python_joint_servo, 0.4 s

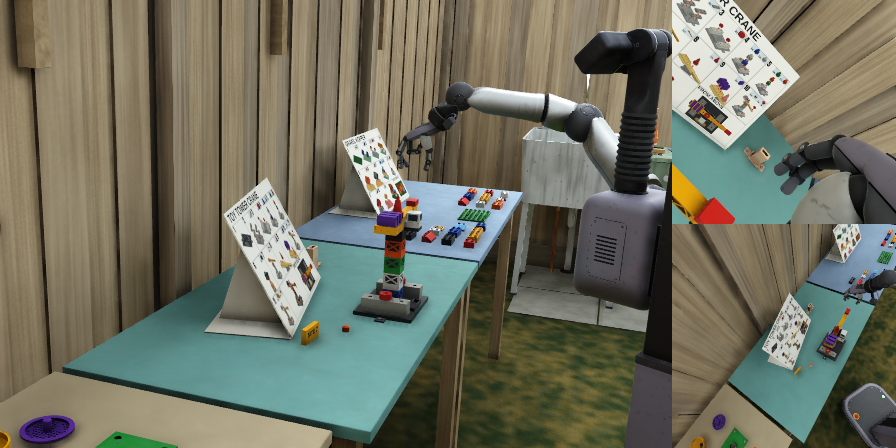R joints 130 22 62 67 -63 -59 16, 614 -30 324, 2 -1 -100, 91 41 1, 44, tips 13 9 105, 19 71 106, 5 60 102, -8 34 55. Torso joints 657. Base. Camera -586 1462 651, 68 -69 -25, -71 -71 4
arm.servo_j([2.275, 0.377, 1.078, 1.169, -1.093, -1.031, 0.276])
arm.gripper.move(0.044)
arm.move_thumb(0.013, 0.009, 0.105)
arm.move_index(0.019, 0.071, 0.106)
arm.move_middle(0.005, 0.060, 0.102)
arm.move_ring(-0.008, 0.034, 0.055)
torso.move(0.657)
base.move(0.000, 0.000, 0.000)

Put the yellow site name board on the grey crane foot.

arm.gripper.move(0.059)
arm.move_thumb(0.012, -0.011, 0.103)
arm.move_index(0.013, 0.089, 0.104)
arm.move_middle(0.005, 0.037, 0.063)
arm.move_ring(-0.008, 0.034, 0.054)
